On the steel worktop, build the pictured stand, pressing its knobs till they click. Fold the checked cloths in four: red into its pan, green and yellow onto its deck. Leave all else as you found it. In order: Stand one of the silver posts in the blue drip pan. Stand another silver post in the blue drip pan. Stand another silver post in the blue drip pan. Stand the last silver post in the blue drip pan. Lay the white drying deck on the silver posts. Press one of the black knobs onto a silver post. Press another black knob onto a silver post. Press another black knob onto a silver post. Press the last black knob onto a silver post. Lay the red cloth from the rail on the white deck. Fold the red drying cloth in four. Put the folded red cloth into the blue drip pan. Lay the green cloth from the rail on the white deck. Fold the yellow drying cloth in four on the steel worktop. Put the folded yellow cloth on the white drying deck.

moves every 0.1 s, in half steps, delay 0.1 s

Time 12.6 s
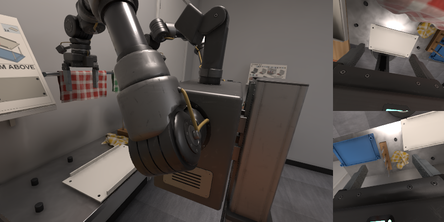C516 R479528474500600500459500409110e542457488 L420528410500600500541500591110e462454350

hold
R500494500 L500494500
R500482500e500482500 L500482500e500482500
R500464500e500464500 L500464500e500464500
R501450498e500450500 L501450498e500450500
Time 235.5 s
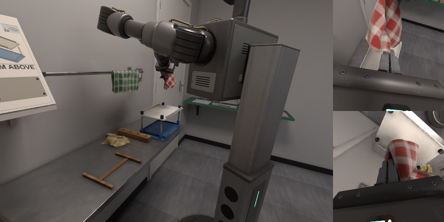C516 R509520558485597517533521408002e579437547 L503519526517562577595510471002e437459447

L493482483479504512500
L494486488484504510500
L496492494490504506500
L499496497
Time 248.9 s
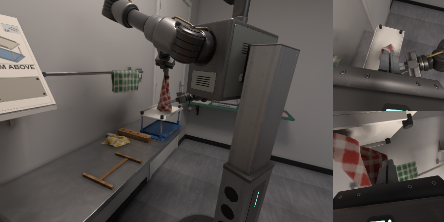C516 R503561512406535502496494400002e619535554 L502516523513574566593514466002e442445447

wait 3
R504498502501498498500
R508496506503496495500
R514492511507490490500
R519490516511486487500e502430541 L499498497
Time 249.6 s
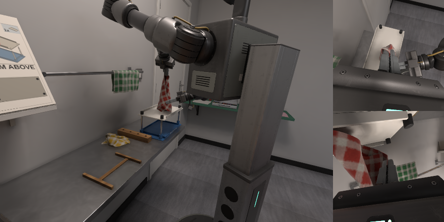C516 R504560513407537501498495400002e619533555 L502516523513574566593514466002e442445447

R524486520514480485500
R528484525515478483500 L499496497
R531482528517478479500
R532484526517478479500 L499498497
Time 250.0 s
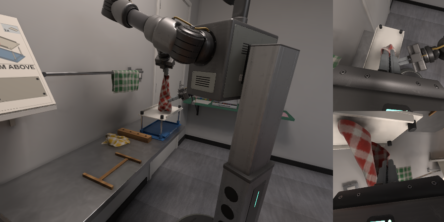C516 R509557517412546493510504401002e620518563 L502515522513574566593514466002e442445447

R532484526517476479500 L499498497
R531484528517476479500 L499498497
R531482528515478478500 L499496497
R531482528517478479500
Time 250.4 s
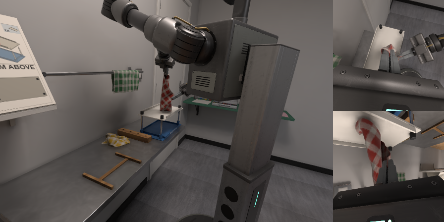C516 R515554522421559486527513405002e622501568 L502515522513574566593514466002e442445446

R528480529518478480500 L499498497
R522478528520478481500e488426506 L499498497
R516474527520478481500e479424503 L498496495
R509472528521480484500e476428499 L496496494
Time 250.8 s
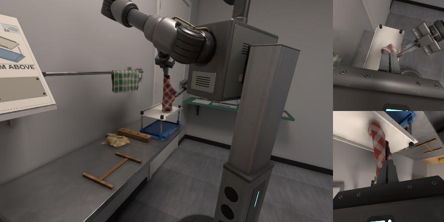C516 R520550528431571483542520412002e621487570 L502515521513574566593514466002e442445446

R501470529523480484500 L496496494
R498470528525480485500 L498496495
R498470528525480485500 L498496495
R500468529524482487500 L498496495
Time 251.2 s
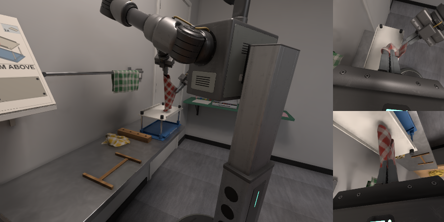C516 R521545534441580486556528422002e616473569 L501514520513574566593514466002e441444445

R499468530527482486500 L498496495
R499468530527482486500 L498496495
R500468529525480485500 L498496495
R499468530524480487500 L498496495
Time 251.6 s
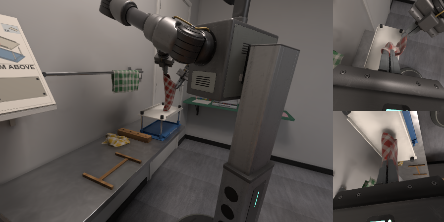C516 R521538540450587494568535436002e611463567 L501513519513574566593514466002e441444444

R497468530525480485500 L498496495
R499468530525482485500 L497496496
R498466528525482485500 L497496496
R495466524527482486500 L496496494
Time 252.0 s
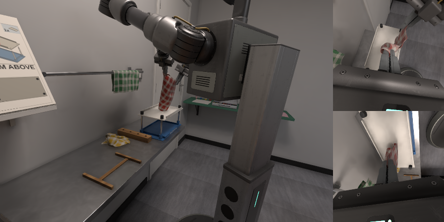C516 R520532546459591502579537451002e605453564 L500513519513574566593514466002e440443443

R492468521527482486500 L498496495
R492470516527484486500e457452468 L498496495
R489470513527486486500e457450466 L498496495
R489468510527486486500 L498496495
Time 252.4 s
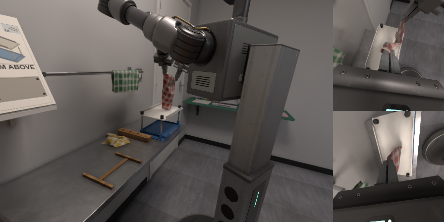C516 R519526550467593514587536468002e599444559 L500512518513574566593514466002e440443441

R489468510527486484500 L498496495
R489468510527486484500 L500496496
R487468509529486485500 L499496497
R487468509529486485500 L499496497
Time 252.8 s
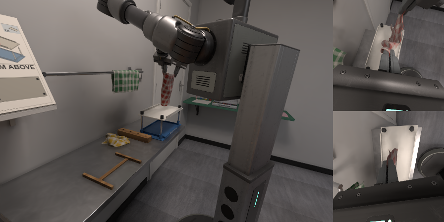C516 R517520552474592529593531483002e590436552 L499511517513574566593514466002e440442440

R489468510527486486500 L497496496
R489468508527486486500 L498494495
R488468507527486484500e462460444 L498494495
R487466509529486485500e460454432 L500494496
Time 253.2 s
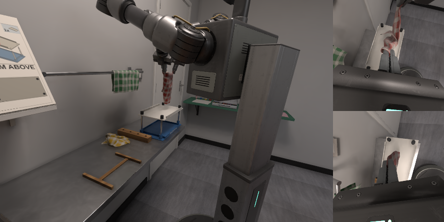C516 R514513554479588543597524498002e582429544 L499510516513574566593514466002e439442440

R487466509527486484500e464460436 L498496495
R486466506527486486500 L498496495
R488466507527486486500 L499496497
R487468509527486486500 L499496497
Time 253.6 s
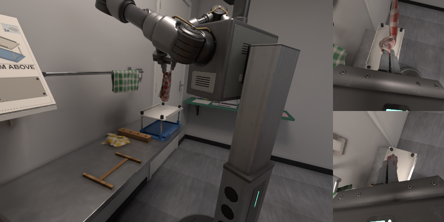C516 R511507555483580557599513511002e575422532 L498509515513574566593514466002e439441438

R489470510524486487500e473478449 L499496497
R490474506521488488500e476474444 L499496497
R492478503517492493500e482480454
R496486500512494494500
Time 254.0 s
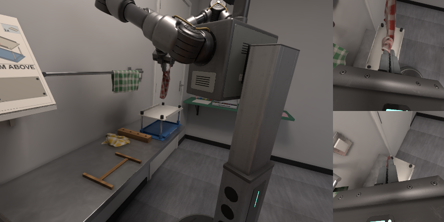C516 R509501557484572568598502520002e569418522 L498509515513574566593514466002e439441437

hold
R500498504
L502500501
hold
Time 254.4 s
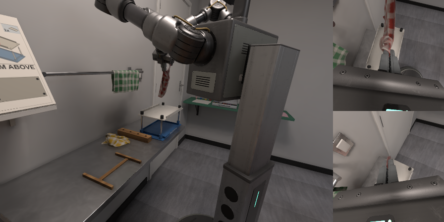C516 R509500557484570570598500522002e568417519 L498509515513574566593514466002e439441437

hold
hold
R501500498
L500498500
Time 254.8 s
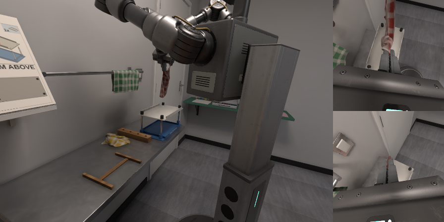C516 R508500557484570570598500522002e568417519 L498509514513574566593514466002e439441437

R500500500
hold
L501500498
hold
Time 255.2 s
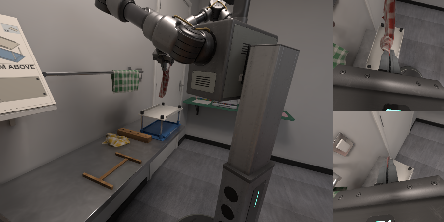C516 R508500557484570570598500522002e568417519 L498508514513574566593514466002e439441437

hold
hold
hold
hold
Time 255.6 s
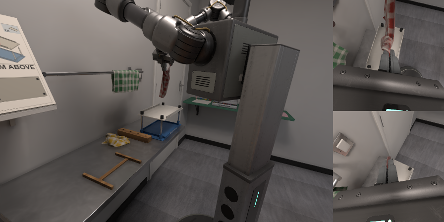C516 R508500557484570570598500522002e568417519 L498508514513574566593514466002e439441437

hold
hold
hold
L501506503503502499500
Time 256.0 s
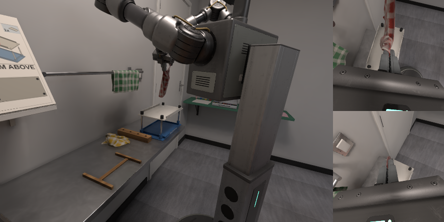C516 R508500557484570570598500522002e568417519 L498508514513574566593514466002e439441437

L504512506505502498500e495512502
L505522509511502496500
L506530514513502495500
L509542518518502495500
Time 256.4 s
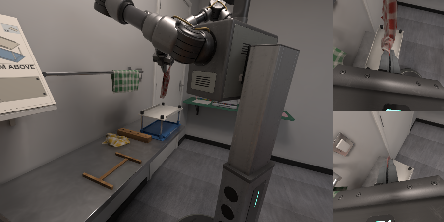C516 R509500557484570570598500522002e568417519 L499511516515571569593514466002e438443438

L509546522520502494500
L508546520519502493500
L507538517517504493500
L506528512513502495500
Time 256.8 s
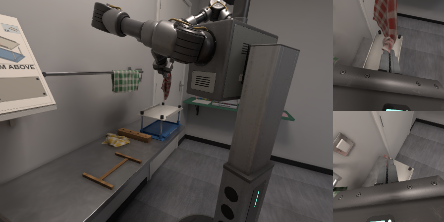C516 R508500557484570570598500522002e568417519 L501520520519561577593514466002e433458440

L504518506510502498500
L503508504
hold
hold
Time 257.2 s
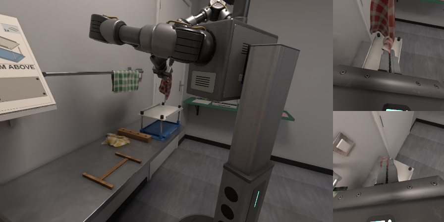C516 R508500557484570570598500522002e568417519 L501523521521557580593515466002e430469439

hold
hold
hold
L501500498500500500526
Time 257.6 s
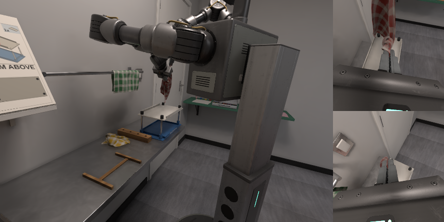C516 R508500557484570570598500522002e568417519 L501523521521557580593515465002e430469439

hold
hold
hold
hold
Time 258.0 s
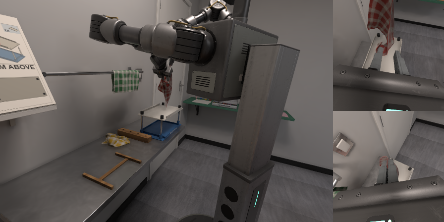C516 R508500557484570570598500522002e568417519 L501523521521557580593515466028e430469439

hold
hold
hold
L501500503
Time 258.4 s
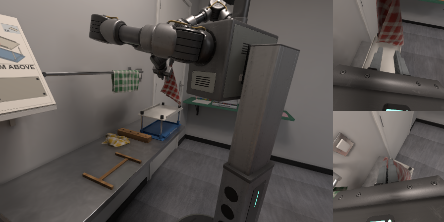C516 R508500557484570570598500522002e568417519 L501523521521557580593515465028e430469439

hold
hold
hold
hold
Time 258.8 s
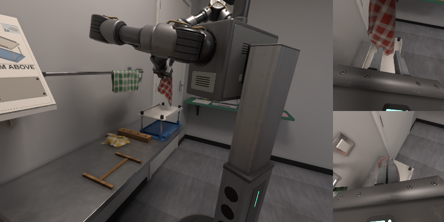C516 R508500557484570570598500522002e568417519 L501524521521557580593515466028e430469439

L501500494
L498502486501500498500
L497504474501498498500
L494510466502498496500
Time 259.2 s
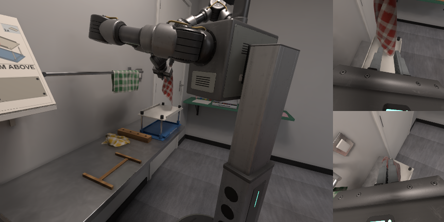C516 R509500557484570570598500522002e568417519 L501524520521556580593514466028e430469439

L498518463503496495500
L499528464506492492500
L504538473512488488500
L506546478516486485500
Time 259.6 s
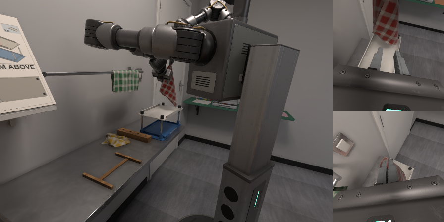C516 R508500557484570570598500522002e568417519 L501528513520553582595511470028e427475434

L508548484516486485500e494666439
L505546485516486485500e511678421
L504542487516486485500e534690410
L503542488515486487500e556696403
